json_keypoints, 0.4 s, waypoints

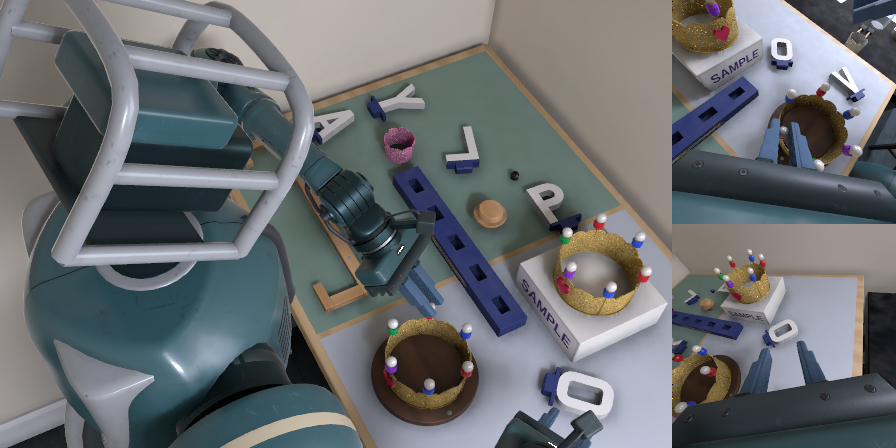R 438 -219 142, 71 38 -59, 46 -89 -1, 36. L 385 35 106, 37 -57 -73, -83 -55 0, 13. Base. Camera -2 -488 1145, 25 55 -80, 90 -43 -1
{"right": {"points": [352.9, -263.6, 213.7, 425.2, -193.8, 142.5, 451.2, -243.4, 142.2]}, "left": {"points": [340.4, 103.3, 193.7, 371.4, 26.2, 105.5, 399.3, 44.6, 105.6]}, "base": [0.0, 0.0, 0.000]}

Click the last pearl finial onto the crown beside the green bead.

{"left": {"points": [339.7, 103.5, 185.6, 376.2, 30.1, 97.4, 392.9, 41.1, 97.4]}}
